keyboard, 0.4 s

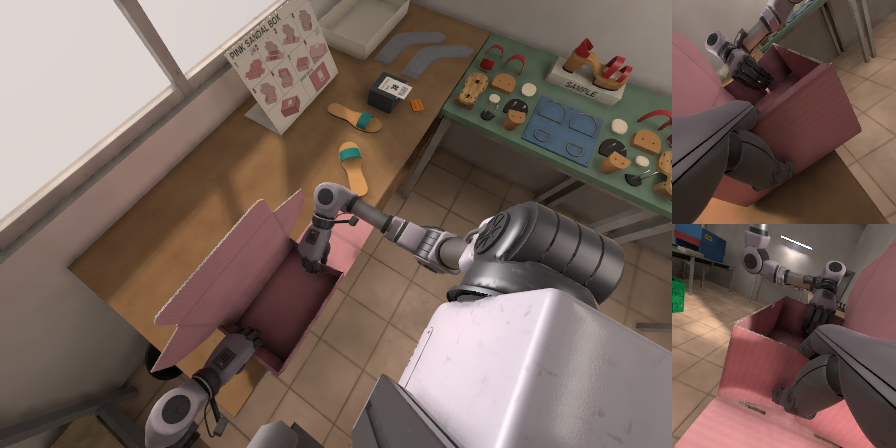R -44 730 142, 8 91 -40, -55 -30 -78, 0, tips 15 39 124, 21 50 124, 5 53 124, -11 53 121, -29 50 110. L -222 732 -76, 6 100 8, -56 10 -83, 4, tips 14 -43 123, 22 -62 124, 5 -63 123, -12 -63 121, -32 -65 109. Base. Camera 1590, 0 93 36, 100 0 0

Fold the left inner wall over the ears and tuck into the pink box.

L> a1 r2 s1 i4 l2 x4 thumb 1 -1 -1 index 0 -1 1 ring 0 -1 1
